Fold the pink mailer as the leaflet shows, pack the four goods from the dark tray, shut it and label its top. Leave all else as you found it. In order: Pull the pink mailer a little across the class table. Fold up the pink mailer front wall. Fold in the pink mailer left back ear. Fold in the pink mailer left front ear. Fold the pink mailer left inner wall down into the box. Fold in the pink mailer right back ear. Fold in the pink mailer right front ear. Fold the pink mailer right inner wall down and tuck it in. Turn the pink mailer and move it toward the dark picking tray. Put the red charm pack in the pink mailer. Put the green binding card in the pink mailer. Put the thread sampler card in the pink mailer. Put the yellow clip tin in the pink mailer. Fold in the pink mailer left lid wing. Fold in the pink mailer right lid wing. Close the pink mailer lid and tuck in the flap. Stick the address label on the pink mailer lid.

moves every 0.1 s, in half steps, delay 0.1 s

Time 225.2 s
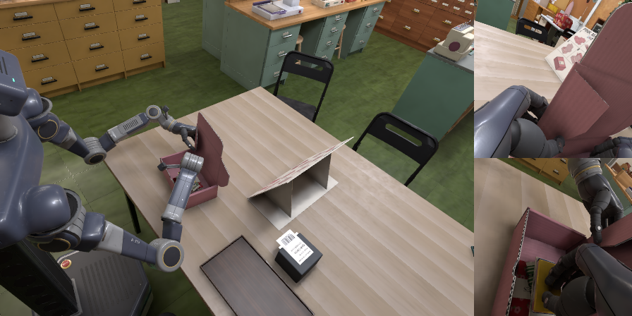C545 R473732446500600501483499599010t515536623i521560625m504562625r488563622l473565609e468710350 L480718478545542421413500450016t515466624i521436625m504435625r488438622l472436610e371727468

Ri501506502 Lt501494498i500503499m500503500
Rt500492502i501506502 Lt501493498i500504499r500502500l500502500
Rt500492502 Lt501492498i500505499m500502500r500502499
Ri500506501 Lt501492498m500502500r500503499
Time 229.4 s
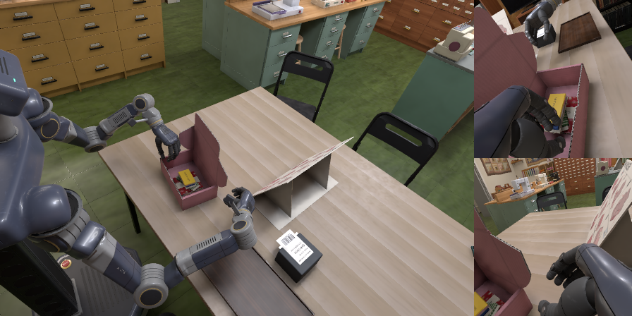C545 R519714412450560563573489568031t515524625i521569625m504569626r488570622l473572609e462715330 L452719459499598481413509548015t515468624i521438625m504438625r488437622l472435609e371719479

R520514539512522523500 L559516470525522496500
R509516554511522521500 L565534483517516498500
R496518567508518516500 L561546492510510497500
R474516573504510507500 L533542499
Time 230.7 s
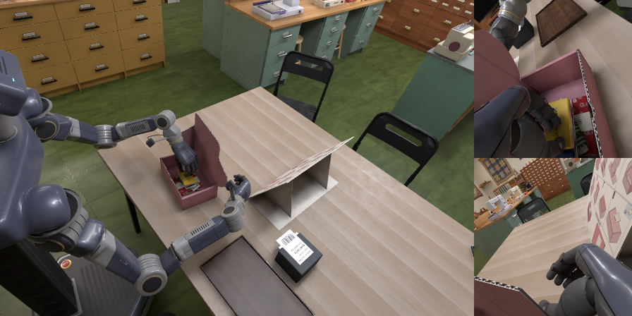C545 R519719435455542578587500550031t515524625i521569625m504569626r488570622l473572609e458720339 L470732453501600500423500564015t515468624i521438625m504438625r488437622l472435609e383715479

R487496473t500496500i500504500m500504500r500504500l500504500
R482498473t500495500i500505500m500505500r500505500l500505500
R479500479i500503500m500503500r500503500l500503500
R476498488t500492500i500505500m500505500r500505500l500504500
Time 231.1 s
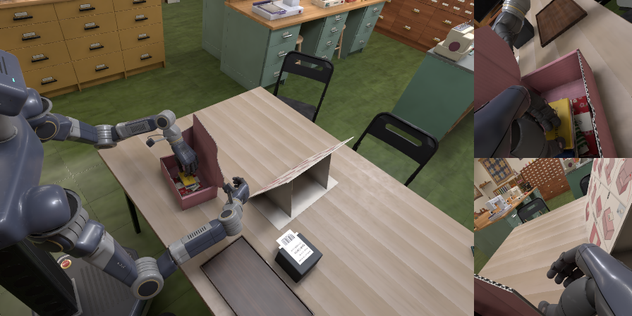C545 R517719431455542578587500550036t515522625i521573625m504573626r488573622l473575609e455722337 L470732453501600500423500564015t515468624i521439625m504438625r488437622l472435609e383715479

R470498495t500491500
R466498499t501491500i500503500 Li500498500
R464500505t502491500
R463500512t502491500
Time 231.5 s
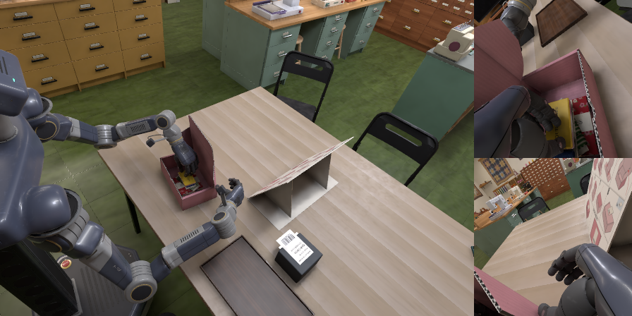C545 R511719429455543579587500550043t514519624i521577625m504577626r488578622l473579609e450725335 L470732453501600500423500564015t515468625i521439625m504438625r488437622l472435609e383715479

R466498517t502492500i500498500m500498500r500498500l499499500
R471498521t503493500
R474500524t502499501i500497500m500497500r500497500l500498500 Lt499502500
R479500524t501506500m500499499l500498500 Li501498500
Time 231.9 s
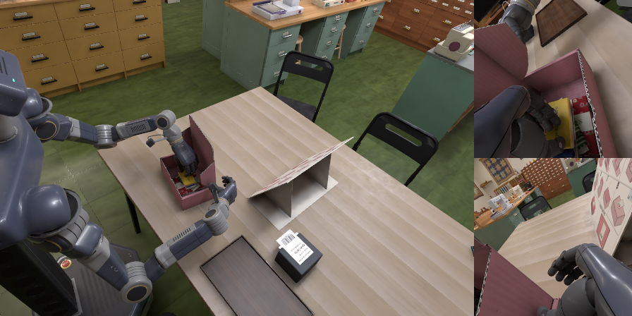C545 R505719432455543578587500550046t514515624i521576625m504576626r488577622l472578609e447727336 L470732453501600501423500564015t515468624i521438625m504438625r488437622l472435609e383715479

R482500522t501513499i500495499m500498499r500495500l500495500
R486500521t501519497i500492499m501496499 Li501498501
R489500519t501516497i500492498m501495499r500495500l500495500 Lt500501500
R494500519t501515497i500492499m500494499r500496500l500496500 Lt500496499i500501500m500501500
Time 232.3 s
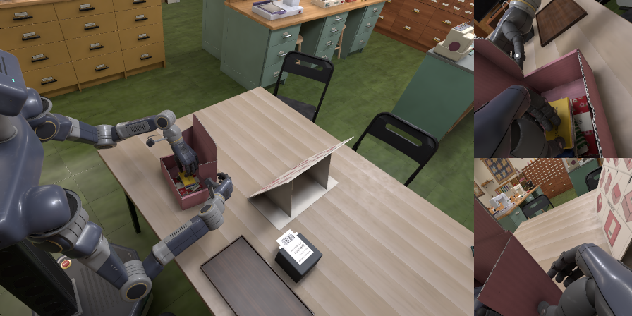C545 R501719436454542578586500550033t515524623i521571625m504574625r488572622l472574609e446728337 L470732453501600501423500564015t515468624i521437625m504438625r488437622l472435609e383715479

R496500518t501508498i500495499r500496500l500496500 Lt501493498i499502499
R496500515t501503500i500497500m500497500r500496500l500496500 Lt501494499
R497500513i500497500r500496500l500496500 L496512502501500502500
R496500511t501502500m500498500
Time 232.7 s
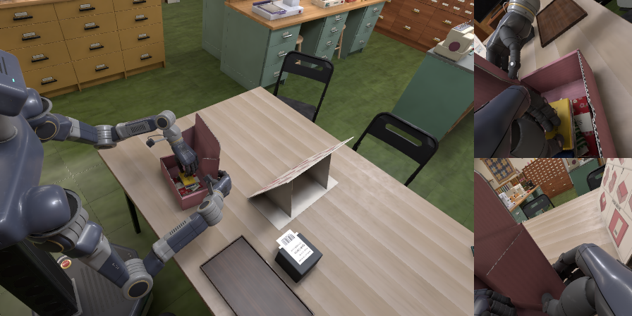C545 R500719440455542578586500550018t515533622i521566624m504568624r488567622l472569610e446728339 L470732452501600500423501564009t515464623i521439624m504439625r488437622l472435609e383715478

R496500511t501503500i500497500m500498500r500497500l500497500 L495510503
R499500512t501504500 Lt500501500
R500500509m500498501r500498500l500498500 Li500499501
Rt501505499i500497499m500497500r500497500l500497500 Lt499502501
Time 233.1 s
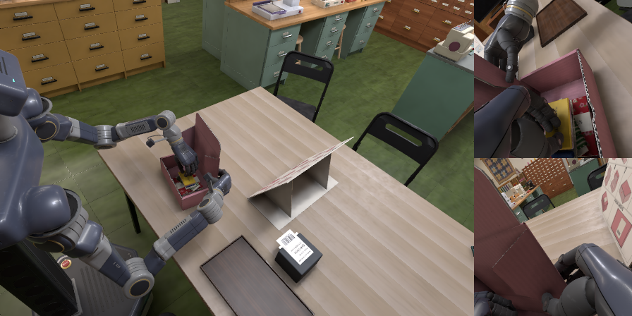C545 R500719442455542578587500550015t515534622i521563624m504566624r488564622l472566610e447727339 L470732453501600500423501564007t516462623i520440624m504440624r488437622l472435609e383715478

Rt501507498i500496499m500497500 Lt499503501
R499498503t501508498i499495499m500497499r500497500l500497500
R497498504t501508498i499494499m500497500
Rt500503500i500497500m500499500 Lt500504501
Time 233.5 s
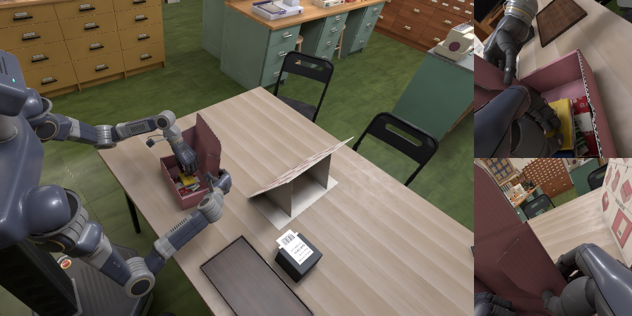C545 R500719442455542578586500550009t516537622i521561624m504562624r488561622l472563610e447727340 L470732453501600500423501564007t516463623i520440624m504440625r488437622l472435609e383715478

Rt500501500r500498499l500499500 Li501498501m500499501
Rt501499500i500499500
Rt501503499i500497499m500498500r500497500l500498500 Lt499504501i500497501
Rt501506498i500495499r500499500 Lm500498500
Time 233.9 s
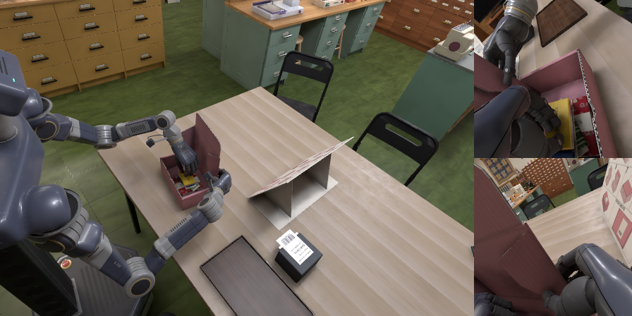C545 R500719442455542578587500550008t515538622i521560624m504561624r488559622l473561609e447727340 L470732453501600500423501564008t516464623i521440624m504440625r488437622l472435609e383715478

Rt502509498m500497500r500498499 Lt499504501
Rr500497499
Ri500495499m500498500r500498499l500499500
Rt501507497i499494498m500497499l500498500 Lt500502501i500498501
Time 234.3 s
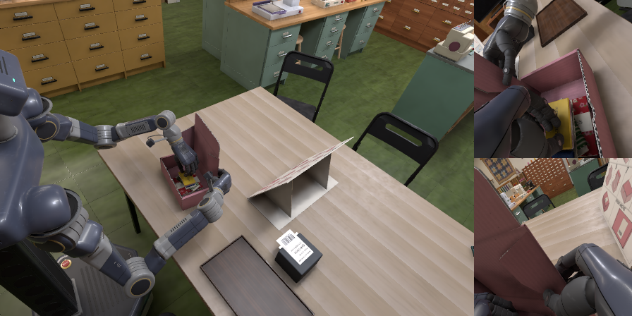C545 R500719442455542578587500550004t515540622i521558624m504559624r487558622l473559609e447727340 L470732453501600500423501564010t516464623i521440624m504438625r488437622l472435609e383715478

Rt501506498i500495499m500498499 Lm500500501
Rt500502500i500499500m500499500r500499500l500501500 Lt500501501
R497500499t500499500i500501500m500501500r500501500l500502500
R497500495t500498500i500503500m500503500r500502500l500504500e501500493 Lt500502500
R497500490t500501500i500500499m500500499r500499500l500501500e499500489 Lt500503501
R500500482t500501500i500500499m500501500r500500499l500501500
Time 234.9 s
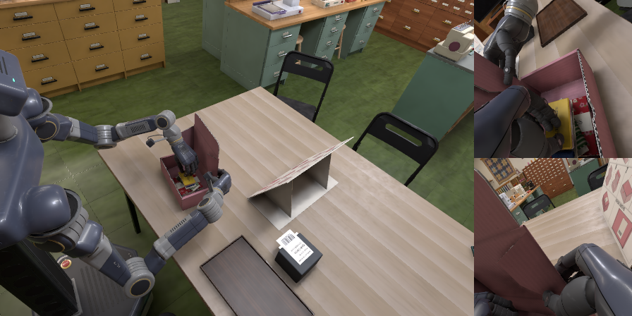C545 R500719442455542578587500550008t515537623i521560625m504560625r487560622l473560610e447727339 L470732453501600500423501564009t516464623i521440625m504438625r488437622l472435609e383715478

R504500476t500498500i500503500m500503500r500503500l500504500 L496508500t500503501
R508500471t500485500i500514500m500509500r500516499l500512500 L493486499t499504501i500497501m500499500l500499500
R513498469t500491500i500507501m500506500r501507499l500507500 L484464499498500501500t499507501i500495501m500497500r500498500l500498500
R520496468t501483500i500511500m500511500r501511499l500510500 L462450508493504490500t500509500i500492500m500493500r500494500l500493500
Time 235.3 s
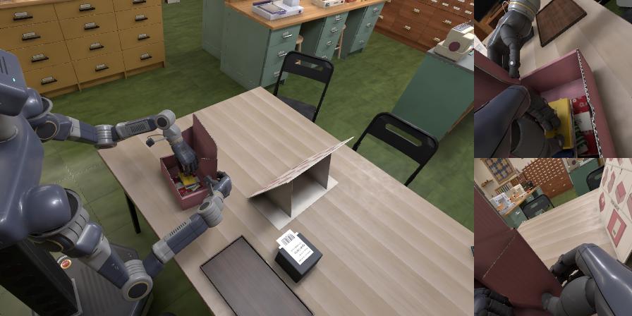C545 R501719437455542578587500550019t515532624i521566625m504565625r487566622l473565610e446728337 L469731453500600501423500564012t515466624i521439625m504438625r488437622l472435609e383715479

R523496466t500489500i500507500m500509500r500507500l500510500 L439454522486510480500t500508500r500494500e444522504
R529482452t500492500i500506500m500507500r500506500 L437466531481512476500e436530496
R529466438499500498500t500501500i500499500m500500501r500499500l500502499 L445476537481512476500r500498500
R496448439491502491500t500503501r500497500 L454484541481512476500
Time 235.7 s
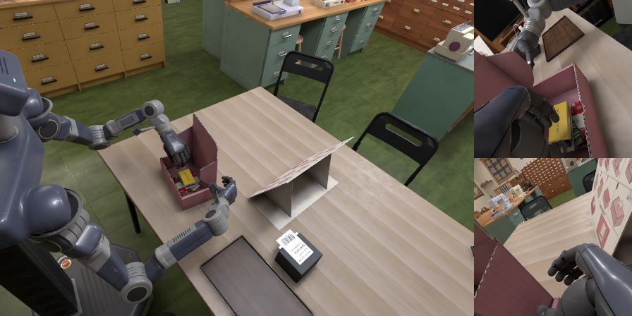C545 R507717429455542578587500550045t515516624i521577625m504576625r488578621l473578610e447727335 L459722456513599491428515568028t515475624i521431625m504431625r488431622l472429609e373719479

R457434445484504481500m500498500 L458490546481512476500
R438430448479504475500 L457494548481512476500
R436430454479504475500e504490471 L459498547481512476500
R443432466479504475500 L464506540481512476500
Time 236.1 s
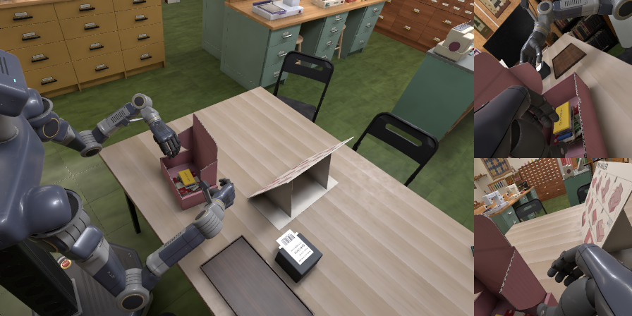C545 R501704416463556574588494548040t515519625i521574625m504574625r488575621l473577609e447727329 L450719466530592475440538570029t515475624i521431625m504431625r488430622l472428609e364724475

R453434481479504475500 L469516531481512476500
R462434505479504475500 L474528520481512476500
R469432527478504473500 L479538511484512477500
R476432541476504474500 L487538504491508487500
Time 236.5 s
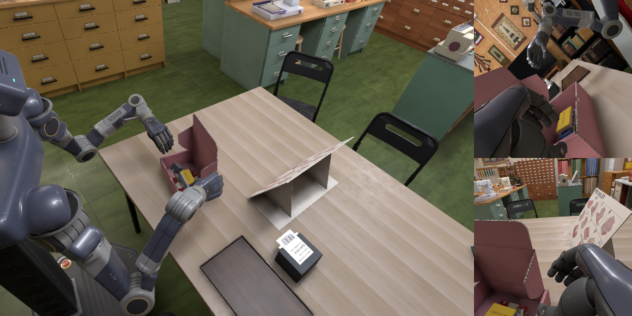C545 R492690411479573565588485546040t515519625i521574625m504574625r488575621l473577609e455720326 L444722472544580459456559568029t515475624i521431625m504431625r488430622l472428609e360728470

R481434547476504474500 L496534502
R483436551478504473500e582396548 L499526498
R485438555478504473500e569392557 L499518498
R492446560478504473500e552398568 L497510499
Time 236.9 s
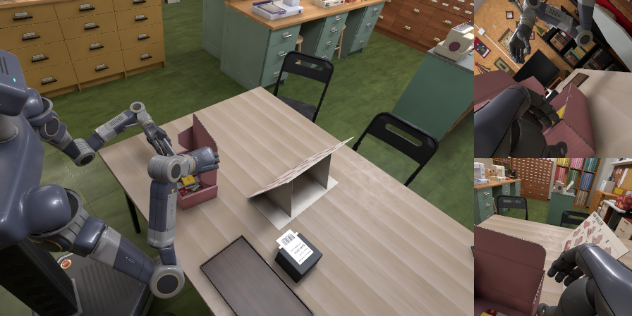C545 R488676421497586550585476547040t515519625i521574625m504574625r488575621l473577609e475699334 L443729473547575454462564566030t515475624i521430625m504431625r488430622l472428609e359729467

R499458570479506472500e535408574 Li501501500
R511474580480506474500 Li501502500
R519486587479504475500 Li501503500m500503500
R524494593479504475500 Lm500504500
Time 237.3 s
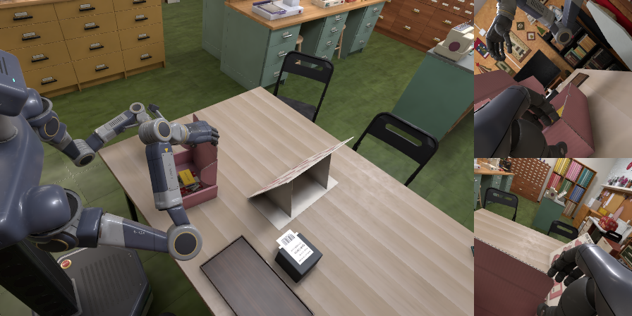C545 R489667436517592535581467548040t515519625i521574625m504575625r488575621l473577609e483679350 L442730473548575454462565566032t515476624i521428626m504428626r488430622l472428609e359729467

R522496589481504476500 Li500504499
R514498555490502485500 Lm500505499
Li500505499
Lm500506499
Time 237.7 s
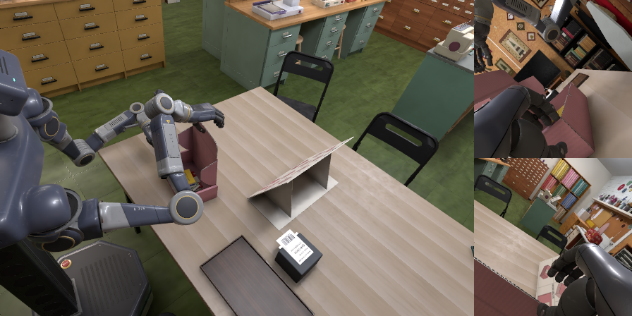C545 R494666453532592521577462551040t515519625i521574625m504575625r488575621l473577609e482668365 L442730473548575454462565566032t515476624i521429625m504428626r488430622l472428609e359729467

hold
Lm500506499
Li500504500
R500502500
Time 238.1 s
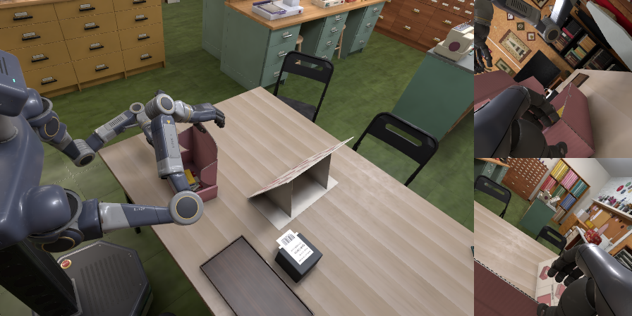C545 R494666453532592522577461551040t515519625i521574625m504575625r488575621l473577609e482669365 L442730473548575454462565566031t515476624i521430625m504429625r488430622l472428609e359729467

R500502500
Li500505499m501506499
hold
Lm501506499
hold
R494512496498500501500t500505500i500496500m500495500r500495500l500495500 Lm500507499
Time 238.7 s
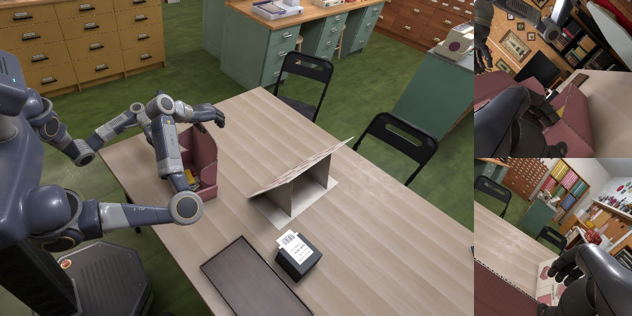C545 R494667453532592522577461551040t515519625i521574625m504575625r488575621l473577609e482669365 L442729473548575454462565566030t515476624i521431625m504430625r488430622l472428609e359729467

R482536491497500504500e502516490
R482548491496500506500t500505500i500496500m500495500r500495500l500494500
R493542495494500510500t500505500i500496500m500495500r500496500l500496500
R500530500494500510500t500505499i500496500m500495500r500495500l500495500
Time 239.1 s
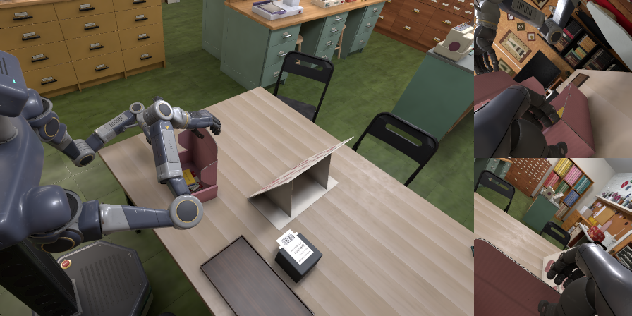C545 R492674452529594519578465552030t515524625i521570625m504569625r488569621l473571609e482672364 L442729473548575454463565566030t515476624i521431625m504430626r488430622l472428609e359730467

R501520502496500509500t500505499i500496500m500495500r500495500l500496500 Lm501507498
R500512500496500506500t500504500i500496500
Rt500501500i500501500m500500499
Rt500508498i500496499m500498499 Li500503499
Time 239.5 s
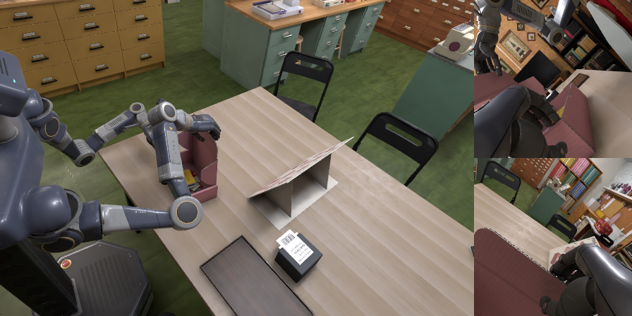C545 R492679452524596516580471553020t515530624i521565625m504564625r488564621l473567609e482674364 L442729473548575454463565566030t515476624i521431625m504430626r488430622l472428609e359730467

Rt500504500i500496500m500496500r500496500l500496500
Ri500497501m500497501r500495500
Ri500498501m500497501l500496500
Rt500502500i500496500m500496500r500495500l500496500 Li500503500
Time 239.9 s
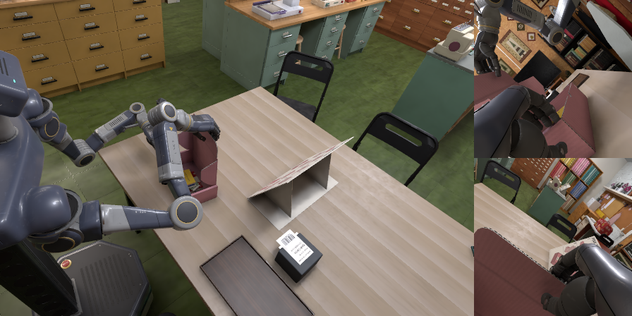C545 R492679452524596516580471553013t515534624i521562626m504561625r488560622l473563609e481674364 L443729473548575454463565566030t515476624i521431625m504430625r488430622l472428609e359730467

Rt500503500i500494500m500495500r500495500l500496500
Rt500504500i500494500m500495500r500495500l500496500
Ri500494500m500495500r500495500l500496500
Rt500504500i500494500m500495500r500495500l500496500
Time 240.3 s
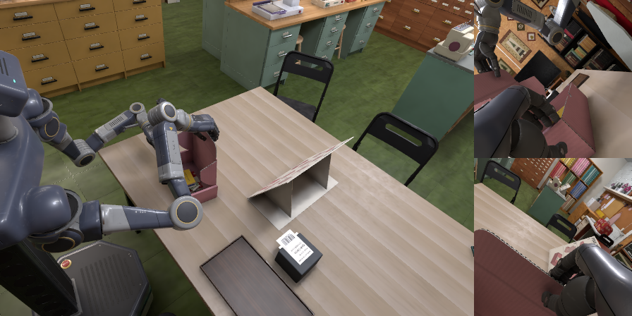C545 R492679452524596516580471553004t515537624i521556626m504556625r488555622l473558609e481674364 L442729473548575454463565566030t515476624i521431625m504430625r488430622l472428609e359730467

Rt500504500i500495500m500495500l500496500
Rt500505498i500496498m500499499r500495500l500493500
Rt501517493i499491495m500497497r500497499l500495500
Rt503527487i498486493m501494496r501496498
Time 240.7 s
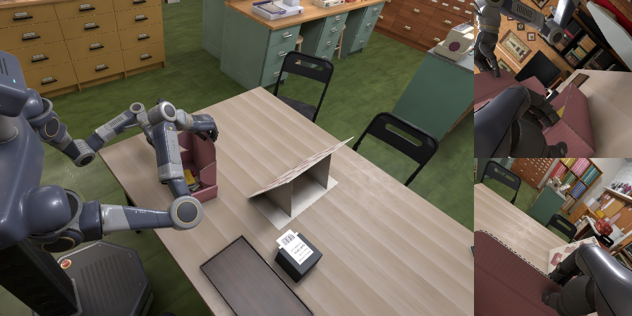C545 R492679452524596516580471553000t515537625i521552626m504552625r487551622l472553609e481674364 L442729473548575454462565566030t515476624i521431625m504430625r488430622l472428609e359730467

R499500498501500497500t504530485i498486493r501495498
R496498496507502487500i499485493r501495498l501498499 Lm500508497
R489500492514502479500t504528486m500494497
R484502490518500473500l502497499
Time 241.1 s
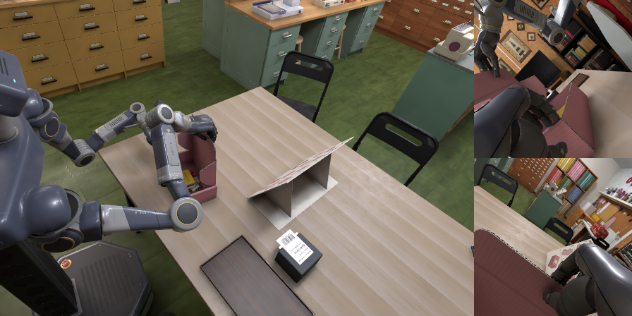C545 R491679452530594519578465552000t515540623i518552625m505552625r487551622l472553610e482675363 L442729473548575454463565566030t515476624i521431625m504430625r488430622l472428609e359730467

R481502489521500470500r501494497l502497499e502520472
R481504489522502469500e499520476
R480508487521502471500e497526477 Lm501506499
R479510488521500471500e495530480
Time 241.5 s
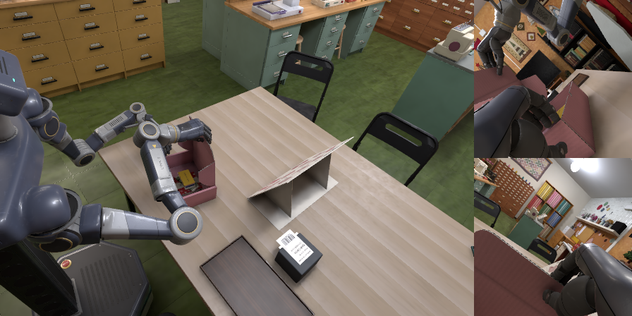C545 R488679450550581532567441545000t515539624i519552625m504552625r487551622l472554610e482680358 L442729473548575454462565566029t515476624i521431625m504432624r488430622l472428609e359729467

R481512489522502469500e496528482 Li500502499
R482516491522502469500e496526482
R485520492521502471500 Lm500506499
R485524492521502471500 Lm500505500
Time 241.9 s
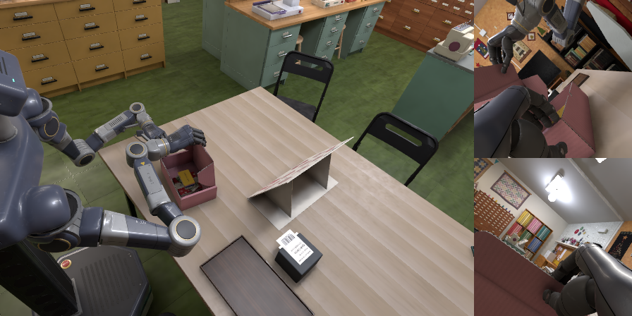C545 R485681448566561544550421534000t515539623i519552625m504552625r487551622l472554610e481685353 L442729473548575454462565566029t515476624i521431625m504432625r488430622l472428609e359729467

R487530493521502471500
R490534494521502471500t503527487
R494536496521502471500e492520497
R496538497521500474500e493514504 Li500502500
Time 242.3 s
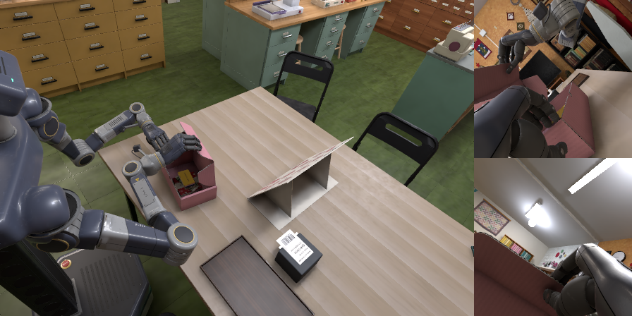C545 R481684446578537551530407521000t515540623i519552625m504552625r487552622l472554610e479691350 L442729473548575454462565566029t515476624i521431625m504431625r488430622l472428609e359729467

R497538499519500475500
R498536501516502479500 Lm501505499
R501532502513500482500
R503526501510500488500
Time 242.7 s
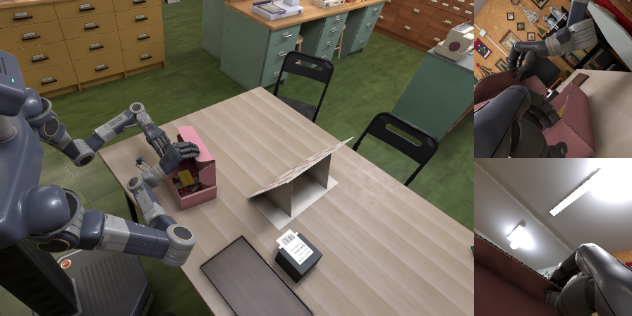C545 R480690445583514554511401508000t514540623i519552625m504552625r487552622l473552609e478694351 L442729473548575454462565566029t515476624i521431625m504431625r488430622l472428609e359729467

R503522501505500493500 Li501502500
Rt504527487i501486494m500494498l499499500
R504508503501500502500
Li500502500
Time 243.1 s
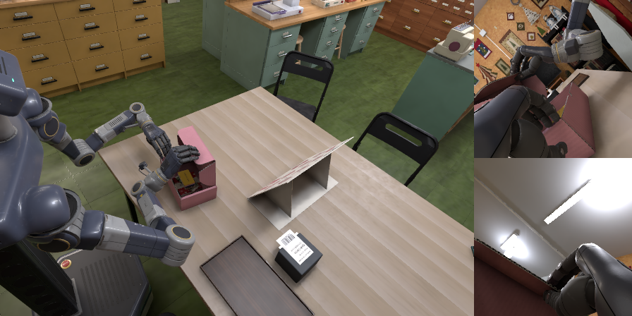C545 R481692445583507555505400505000t514539623i520552625m504552625r487551622l472550609e477696351 L442729473548575454462565566029t515476624i522431625m504431625r488430622l472428609e359729467

Rt504528487i499488495m501495498l500499500
R502504504t503521491i499491496m500496498r501495498 Li499502500
R502498504495500512500t501508498i500497499m500499500r500498499
R504490503487500522500t500499500i500501500m500501500r500501500l500501500 Lm501504500
R504482503482502527500t500498500i500502500m500502500r500502500l499502500
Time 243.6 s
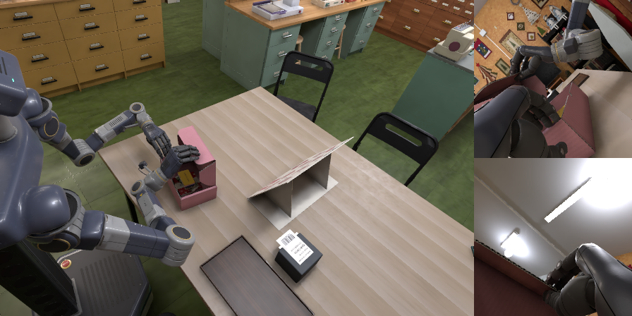C545 R481692445583510555509401506000t514538624i521552625m504552625r487551622l472550609e477696351 L442729473548575454462565566029t515476624i521431626m504431625r488430622l472428609e359729467

R505476502479502530500t500501499i500500499m500500499r501500500l500501500e509484496
R506474504479500530500t500500499i500500499m500501500r500501500l500502500
R509474504479500530500t500495500i500506500m500507500r500507500l500507500 Li500502500
R509476504482500527500t501484501i500519501m500516501r499518499l500521500 Lm500505499
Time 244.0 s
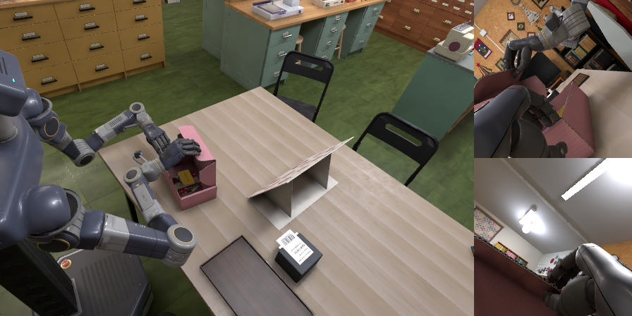C545 R481688446578536551530407520002t514537624i521554625m504554625r487553622l472552609e479693350 L442729473548575454462565566030t515476624i521431626m504430626r488430622l472428609e359730467

R503476501487500522500t501493501i500510501m500508501r500509499l500509500
R476468483493500513500t500490500i499512499m500510500r501511499l501511500e505484511 Li500502499
R453458468496500506500t500497500i500501500m500502500r501503500e504484518
R465458475493502513500t500489500i500509500m500511500r501511500l500511500
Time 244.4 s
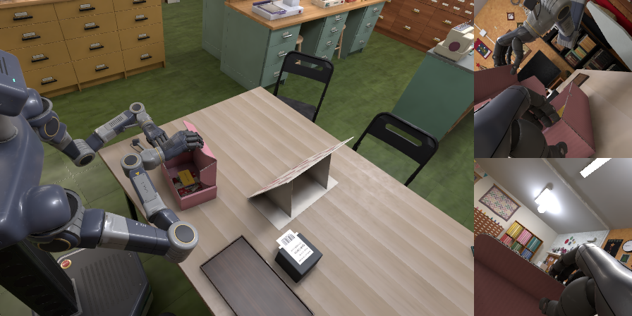C545 R480683445571553547545415529025t515527624i521568625m504566626r487566621l472566610e479690352 L442729473548575454462565566030t515476624i521431626m504431626r488430622l472428609e359729467

R489464492487502522500t500484500i500514500m500515500r500516500l500515500
R500466500482502527500t500487500m500514500r500512500 Lm500504499
R502468499480502528500t500492500i500508500r500508500
R503470501482502527500l500505499e500470536
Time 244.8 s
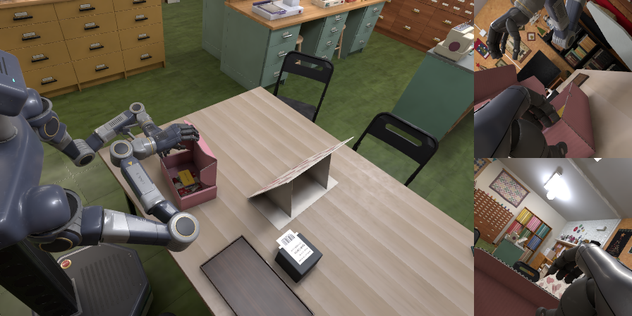C545 R476675442562567540557426536055t515512624i521582625m504581626r488582621l472582610e480687358 L442729473548575454462565566030t515476624i521431625m504431625r488430622l472428609e359729467

R505472506483502529500e500468536
R510478511483502529500e497470535
R513484513483502529500l500501500
R521488519484502526500
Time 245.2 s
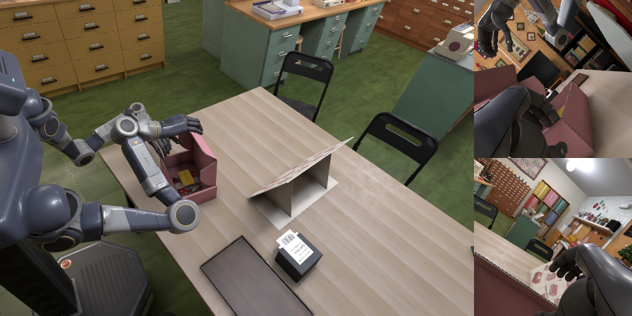C545 R476670443546584529572446544060t515509624i521584626m504584625r488584622l472587609e479680367 L442730473548575454462565566030t515476624i521431625m504431625r488430622l472428609e359729467

R525492523484502526500
R532498529483502529500 Lm501504499
R538504535483502529500
R539508534484502526500
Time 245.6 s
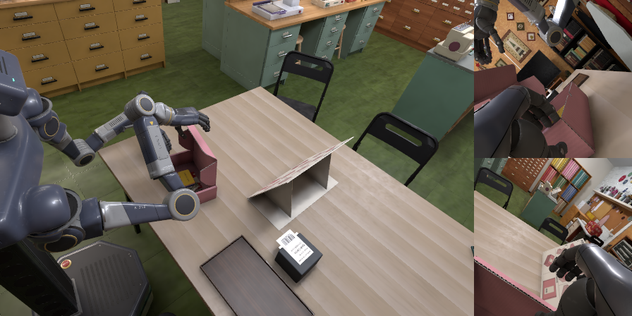C545 R481669448526595516582469549060t515509624i521584626m504584625r488584622l472587609e478675373 L442730473548575454462565566030t515476624i521431625m504431625r488430622l472428609e359729467

R540516531484502526500
R543528528486502525500
R541536524488502521500 Lm500505500
R527524513495500512500 Li499503500
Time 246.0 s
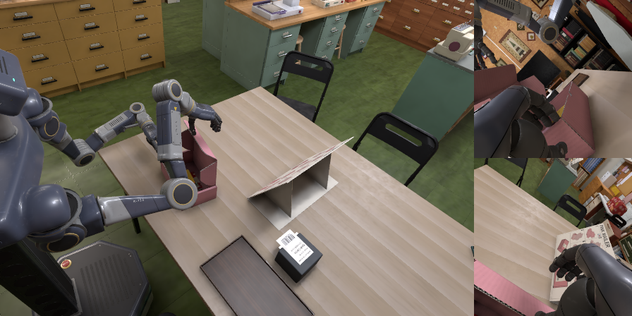C545 R490673455505600503586494550060t515509624i521584626m504584625r488584622l472587609e475671380 L442730473548575454462565566030t515476624i521430625m504430625r488430622l472428609e359729467

R508506503499500503500
hold
R499500498 Li500503500
R498504496e504500494 Lm501505499
